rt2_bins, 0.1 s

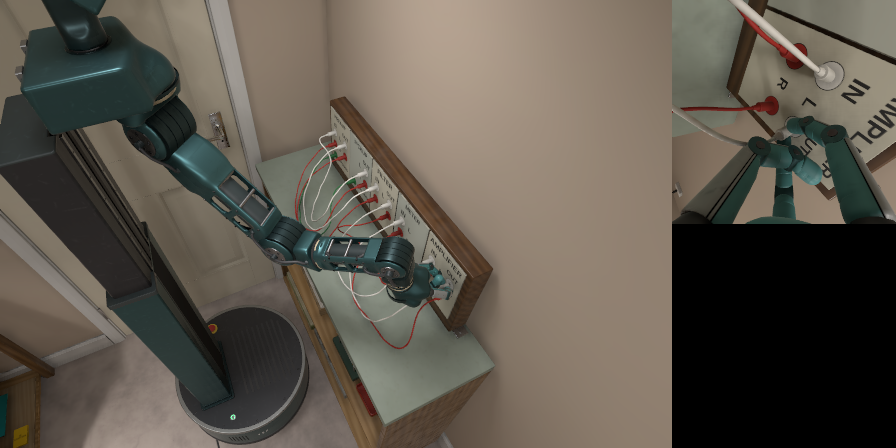R 556 -366 1031, 79 -4 -61, 61 -3 79, 21, tips 0 29 106, 11 6 152, -12 7 153. Base. Camera 151 -727 1864, 23 59 -77, 92 -39 -2

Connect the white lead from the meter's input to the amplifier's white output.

0 130 129 128 128 128 128 245 128 128 128 128 128 128 128 128 128 128 128 128
